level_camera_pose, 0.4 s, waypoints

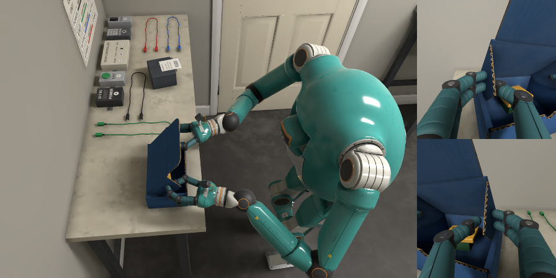R -126 934 731, -92 2 -38, -38 3 92, 20, tips 0 -18 145, 12 18 147, -12 20 146. L -109 932 540, -98 2 20, 20 -4 98, 0, tips 0 9 145, 12 -7 146, -12 -7 145. Base. Camera 1047, 1 78 62, 100 -1 0
R468733433408502462462503592020t500500500i500500500m500500500 L473733385402502520520496598000t500500500i500500500m500500500 B500500500

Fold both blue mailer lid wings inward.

R470732434408504460461502592019t500500501i500499500m500497500 L472733385402502520520496598000t500488494i500507497m500508497
